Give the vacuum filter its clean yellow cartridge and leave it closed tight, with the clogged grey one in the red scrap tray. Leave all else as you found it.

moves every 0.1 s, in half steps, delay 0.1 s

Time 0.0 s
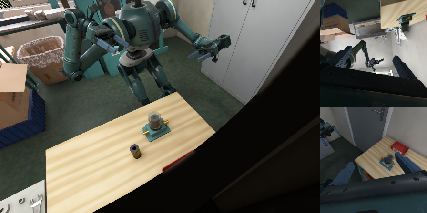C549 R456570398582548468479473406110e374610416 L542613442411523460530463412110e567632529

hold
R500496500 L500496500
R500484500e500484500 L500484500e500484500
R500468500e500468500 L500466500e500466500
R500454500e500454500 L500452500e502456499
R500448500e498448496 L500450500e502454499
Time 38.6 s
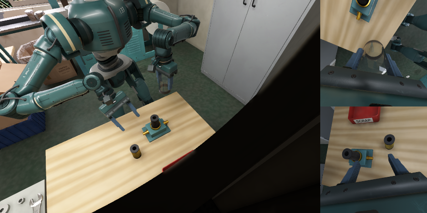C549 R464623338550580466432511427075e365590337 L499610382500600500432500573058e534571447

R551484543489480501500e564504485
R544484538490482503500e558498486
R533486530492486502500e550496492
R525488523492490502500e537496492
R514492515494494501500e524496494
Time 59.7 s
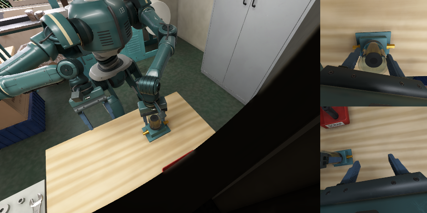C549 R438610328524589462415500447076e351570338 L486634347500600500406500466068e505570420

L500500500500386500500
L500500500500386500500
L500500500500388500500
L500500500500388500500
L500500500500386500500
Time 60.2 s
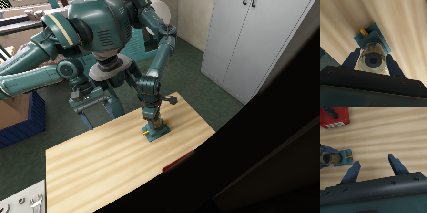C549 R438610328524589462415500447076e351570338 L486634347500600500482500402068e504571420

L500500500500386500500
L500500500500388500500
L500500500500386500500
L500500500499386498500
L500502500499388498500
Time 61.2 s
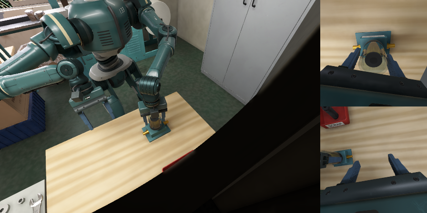C549 R438610328524589462415500447076e351570338 L486634347500600500594500533068e504571420

L500500500500386500500
L500500500500386500500
L500500500500390500500
L500500500500426500500e498512501
L500500500500470500500
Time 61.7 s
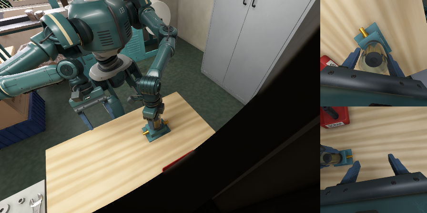C549 R438610328524589462415500447076e351570338 L486634347500600500523500597068e505572420

hold
L500500500500500500484
hold
hold
hold
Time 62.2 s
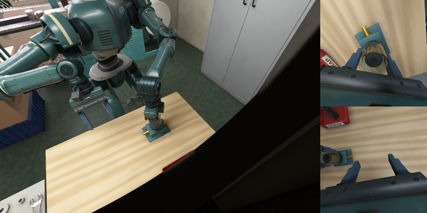C549 R438610328524589462415500447076e351569338 L486634347500600500517500599058e504573420

L500500500500504500500
L500500500500538500500
L500500500500582500492
L500500500500608500500
L500500500500614500500
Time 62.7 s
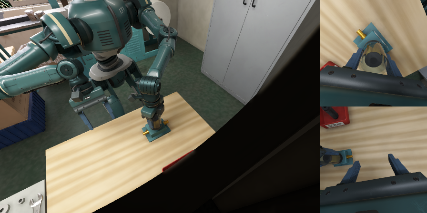C549 R438610328524589462415500447076e351569338 L486634347500600500553500585058e504573420

L500500500500614500500
L500500500500614500500
L500500500500612500500
L500500500500612500500
L500500500500614500500
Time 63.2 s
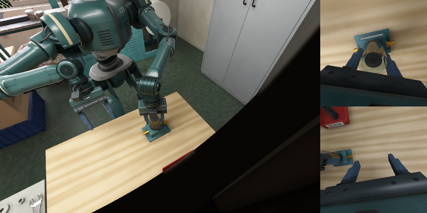C549 R438610328524589462415500447076e351569338 L486634347500600500600500497058e504572420

L500500500500614500500
L500500500500614500500
L500500500500614500500
L500500500500614500500
L502500499500614500500
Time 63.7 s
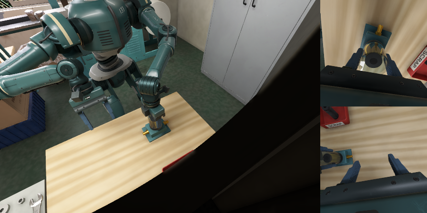C549 R438610328524589462415500447076e351569338 L486634347500600500547500412058e504571420

L502500499500614500500
L502500499500614500500
L502500499500614500500
L502500499500612500500
L502500499500612500500
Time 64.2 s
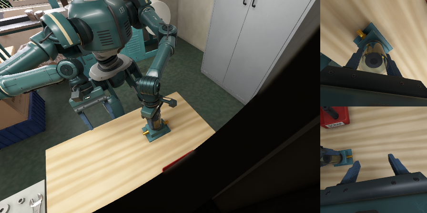C549 R438610328524589462415500447076e351569338 L486634347500600500448500415058e505570420

L502500499500614500500
L502500499500614500500
L501500497500612500500
L501500497500576500500
L501500497500530500500
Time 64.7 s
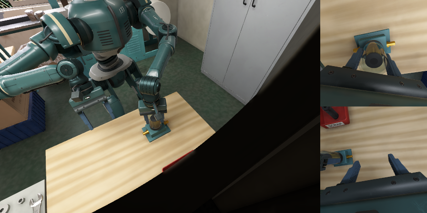C549 R438610328524589462415500447076e351569338 L486635347500600499400500498058e505570420

L501500497500506500500
hold
L500500500
hold
hold
hold
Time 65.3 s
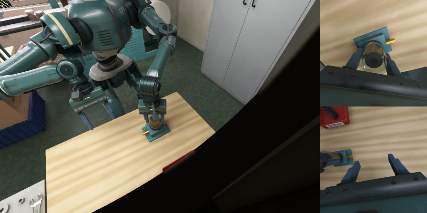C549 R438610328524589462415500447076e351569338 L486635347500600499400500505058e505570420

L500500500500500500510
hold
hold
hold
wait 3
L500500500500470500500
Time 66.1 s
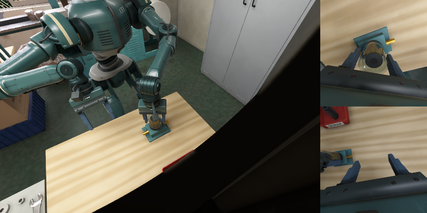C549 R438610328524589462415500447076e351569338 L486635347500600499400500505068e505570420

L499500498500426500500
L499500498500398500500
L500500500500388500500
L500500500500386500500
L500500500500386500500
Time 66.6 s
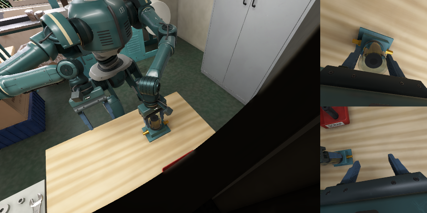C549 R438610328524589462415500447076e351569338 L486635347500600500425500434068e504570420

L500500500500388500500
L500500500500388500500
L500500500500386500500
L500500500500386500500
L500500500500388500500
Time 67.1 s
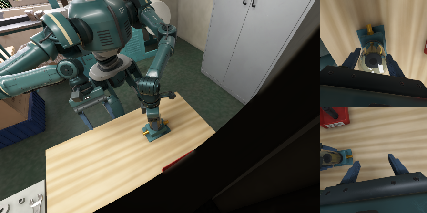C549 R438610328524589462415500447076e351569338 L486635347500600500519500402068e504570419

L500500500500386500500
L500500500500386500500
L500500500500388500500
L500500500500388500500
L500500500500386500500
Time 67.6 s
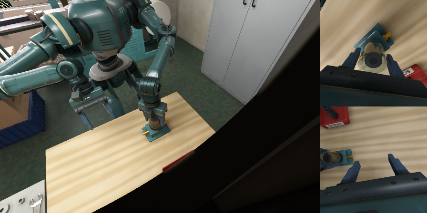C549 R438610328524589462415500447076e351569338 L486634347500600500594500467068e504571419

L500500500500388500500
L500500500499388498500
L500500500499386498500
L500500500500386500500
L500500500500386500500
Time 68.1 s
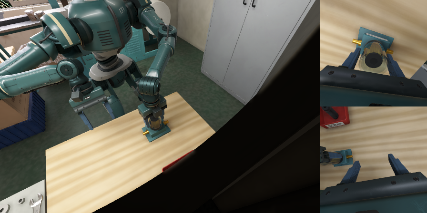C549 R438610328524589462415500447076e351569338 L486634347500600500576500565068e504571420

L501500502500388500500
L500500500500416500500
L500500500500460500500
hold
L500500500500500500484
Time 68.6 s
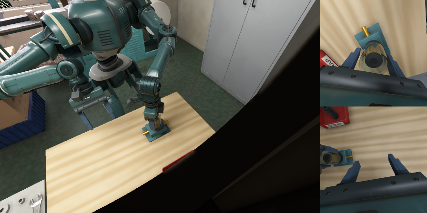C549 R438610328524589462415500447076e351569338 L486634347500600500517500599068e504571420

hold
hold
hold
hold
L500500500500530500500
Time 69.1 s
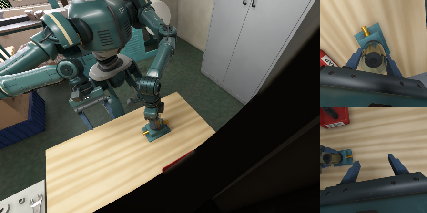C549 R438610328524589462415500447076e351569338 L486634347500600500517500599059e504571420

L500500500500574500492
L500500500500602500500
L500502500500612500500
L500502500500614500500
L500500500500614500500
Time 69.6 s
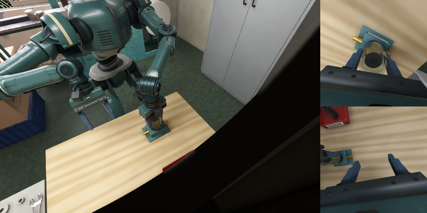C549 R438610328524589462415500447076e351569338 L486635347500600500581500559058e504571420

L500500500500612500500
L500500500500614500500
L500500500500614500500
L500500500500614500500
L500500500500612500500
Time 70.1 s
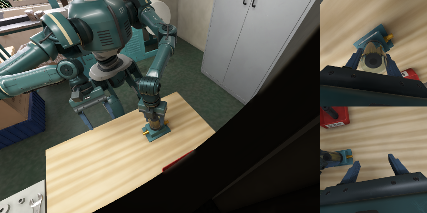C549 R438610328524589462415500447076e351569338 L486635347500600500592500460058e504570420

L500500500500612500500
L500500500500614500500
L500500500500614500500
L502500499500614500500
L502500499500614500500
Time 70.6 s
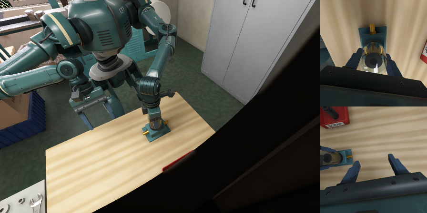C549 R438610328524589462415500447076e351569338 L486635347500600500512500401058e504570420

L502500499500614500500
L502500499500614500500
L502500499500612500500
L502500499500612500500
L502500499500614500500
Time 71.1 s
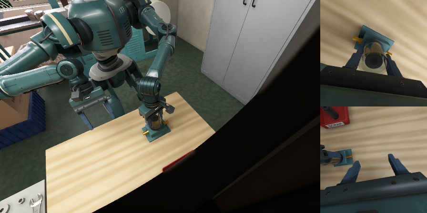C549 R438610328524589462415500447076e351569338 L486635347500600500420500440058e504570420

L502500499500614500500
L501500497500584500500
L501500497500538500500
hold
hold
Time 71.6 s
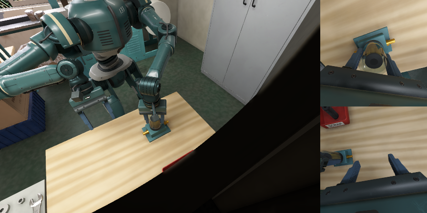C549 R438610328524589462415500447076e351569338 L486635347500600500400500505058e504570420

L500500500500500500500
hold
hold
hold
L500500500500500500510
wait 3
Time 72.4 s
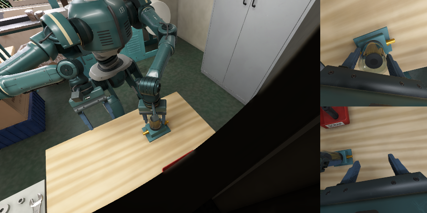C549 R438610328524589462415500447076e351569338 L486635347500600500400500505068e505569420

L500500500500494500500
L500500500500458500500
L499500498500414500500
L500500500500392500500
L500500500500388500500
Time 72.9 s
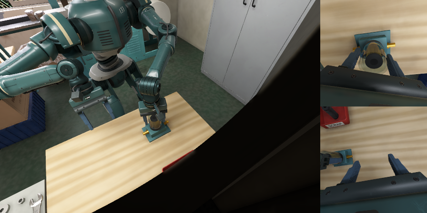C549 R438610328524589462415500447076e351569338 L486635347500600500403500474068e504569420

L500500500500386500500
L500500500500386500500
L500502500500386500500
L500500500500388500500
L500500500500388500500
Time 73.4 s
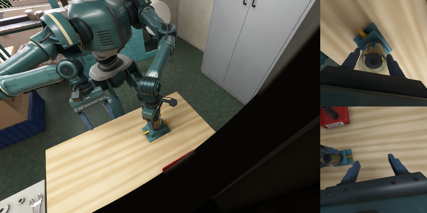C549 R438610328524589462415500447076e351569338 L486635347500600500474500404068e504570419

L500500500500386500500
L500500500500386500500
L500500500500388500500
L500500500500386500500
L500500500500386500500
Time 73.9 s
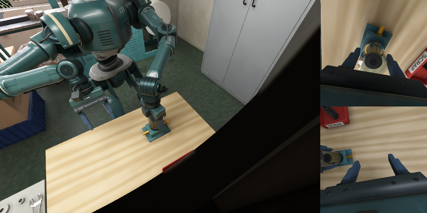C549 R438610328524589462415500447076e351569338 L486635347500600500570500428068e504570419

L500500500500386500500
L500500500500388500500
L500500500500388500500
L500500500500386500500
L500500500500386500500
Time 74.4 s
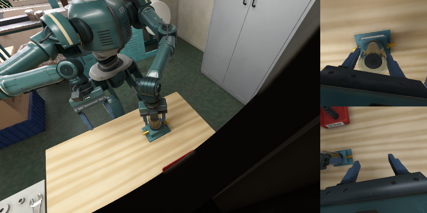C549 R438610328524589462415500447076e351569338 L486635347499600500597501524068e504570420

L500500500502390499500
L500500500502430499500
L500500500500474500500
hold
L500500500500500500479
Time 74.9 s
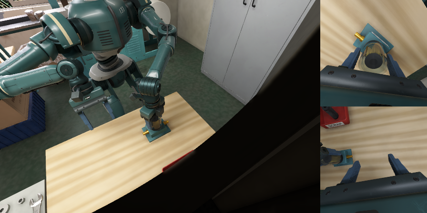C549 R438610328524589462415500447076e351569338 L486635347500600500556500583068e504570420

hold
hold
hold
hold
hold
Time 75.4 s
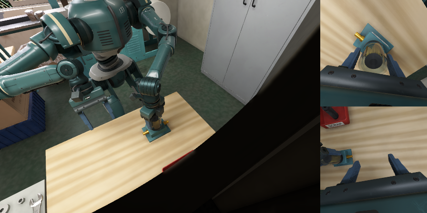C549 R438610328524589462415500447076e351569338 L486635347500600500556500583066e504570420

hold
hold
L500500500500504500500
L500500500500538500500
L500500500500578500500
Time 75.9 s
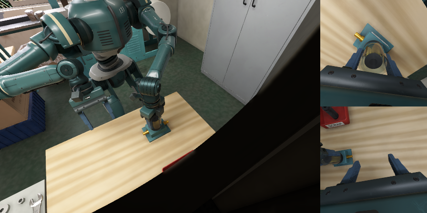C549 R438610328524589462415500447076e351569338 L486635347500600500559500581058e504570420

L500500500500600500500
L500500500500604500500
L500500500500604500500
L500500500500604500500
L500500500500604500500
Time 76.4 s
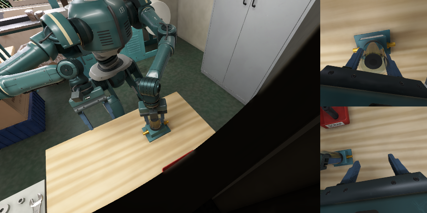C549 R438610328524589462415500447076e351569338 L486635347500600500600500503058e504570419

L500500500500606500500
L500502500500606500500
L500502500500606500500
L500504500501604502500
L500506500501604502500
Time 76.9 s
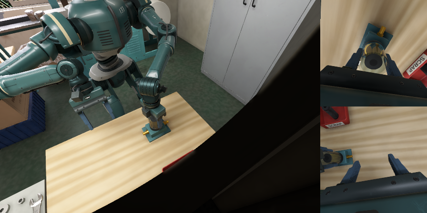C549 R438610328524589462415500447076e351569338 L486635347500600500559500419058e504570419

L500508500501604502500
L500510500501604502500
L500510500501604502500
L500512500501604502500
L500514500501606502500
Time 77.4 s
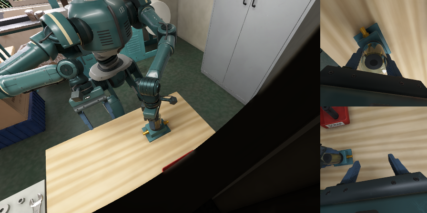C549 R438610328524589462415500447076e351569338 L486636347500600500468500405058e504570419

L500516500500602500500
L500516500502596499500
L500516500502586499500
L500516500502570499500
L500516500502556499500
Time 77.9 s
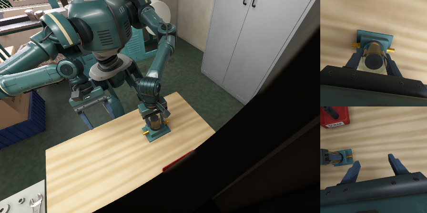C549 R438610329524589462415500447076e351569338 L486636347500600499407500463058e504570419

L500516500502540499500
L500516500502528499500
L500516500502516499500
hold
hold
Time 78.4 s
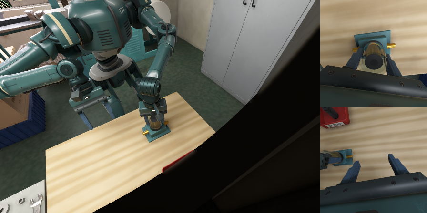C549 R438610328524589462415500447076e351569338 L486636347500600499401500487058e504570419

L501510502
L501504502502506499510
hold
L498502501
hold
L500494500500500500540
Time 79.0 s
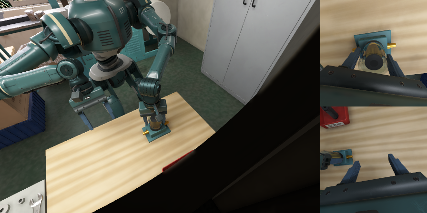C549 R438610328524589462415500447076e351569338 L486636347500600500401500489068e504570419

L502472499500500500540
R500500500 L502448499498498501533
L499438498492492502500
L499444498486484503500
L501446502481478503500
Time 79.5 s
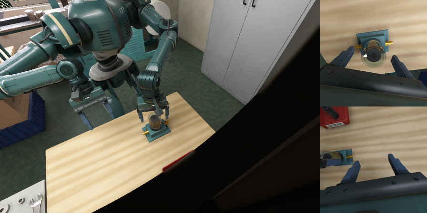C549 R438610328524589462415500447076e351569338 L486627347500600497401500487104e507565420

L505448509478472505500
L506452521476470506500
L508460534474472507500
L510468542473472505500
L512474546475472504500e555494559
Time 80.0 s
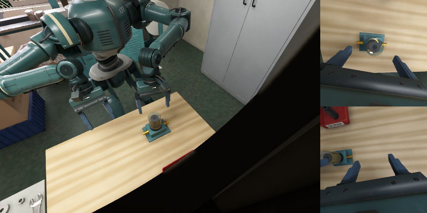C549 R438610328524589462415500447076e351569338 L487614351499597476407491464110e522558431

L511480548476472506500
L511482548476472506500
L512484546478474505500
L509490540482476505500
L506494524490486503500
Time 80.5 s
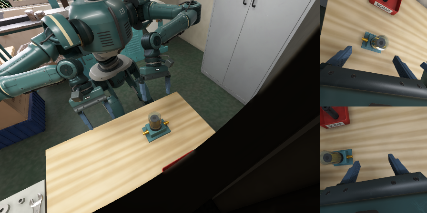C549 R438610328524589462415500447076e351570338 L491608364505589455419476446110e535556447

hold
L500500500500500500500
hold
hold
hold
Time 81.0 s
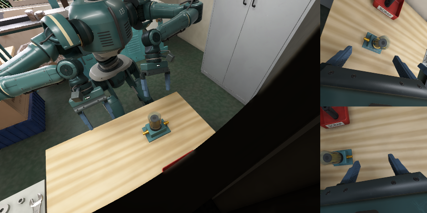C549 R438610328524589462415500447076e351570338 L491607367506587451423473442110e537557451

hold
hold
hold
hold
hold
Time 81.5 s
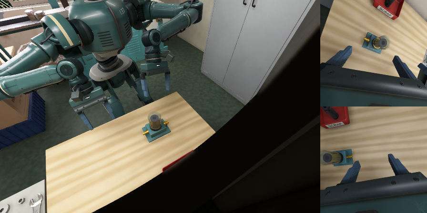C549 R438610328524589462415500447076e351570338 L491607367506587451423473442110e537557451

done
